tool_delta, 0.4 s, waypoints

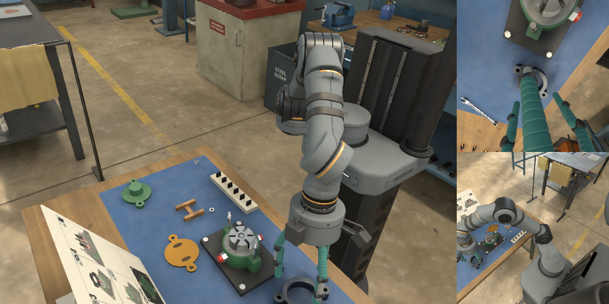R 174 658 453, 0 99 -13, -19 13 97, 97. Base. Camera 1580, 1 59 81, 100 -2 0

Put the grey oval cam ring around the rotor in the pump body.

R500498540486497499500 B500500500
